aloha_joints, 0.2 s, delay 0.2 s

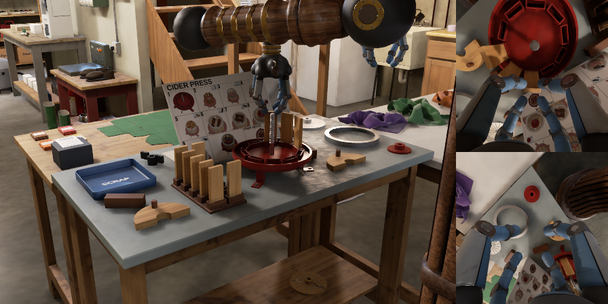R joints 85 105 -88 128 103 -82 -47, 497 -419 327, 0 0 -100, 0 100 0, 70, tips 0 -45 179, 44 0 179, 0 44 179, -44 0 179. L joints 18 84 -91 94 83 -89 -6, 662 -53 193, 0 0 -100, -14 99 0, 37, tips 0 29 178, 29 1 178, 0 -28 178, -29 0 178. Torso joints 403. Camera -432 1005 605, 73 -58 -35, -63 -78 -1
[0.316, 1.458, -1.594, 1.639, 1.450, -1.553, -0.110, 0.19, 0.000, 0.029, 0.178, 0.029, 0.001, 0.178, 0.000, -0.028, 0.178, -0.029, 0.000, 0.178, 1.476, 1.830, -1.533, 2.236, 1.794, -1.436, -0.821, 0.36, 0.000, -0.045, 0.179, 0.044, 0.000, 0.179, 0.000, 0.044, 0.179, -0.044, 0.000, 0.179, 0.403]

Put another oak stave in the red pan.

[0.466, 1.473, -1.578, 1.727, 1.464, -1.578, -0.026, 0.19, 0.000, 0.028, 0.178, 0.029, 0.000, 0.179, 0.000, -0.028, 0.179, -0.029, 0.000, 0.178, 1.474, 1.830, -1.535, 2.237, 1.793, -1.435, -0.819, 0.36, 0.000, -0.045, 0.179, 0.044, 0.000, 0.179, 0.000, 0.044, 0.179, -0.044, 0.000, 0.179, 0.404]
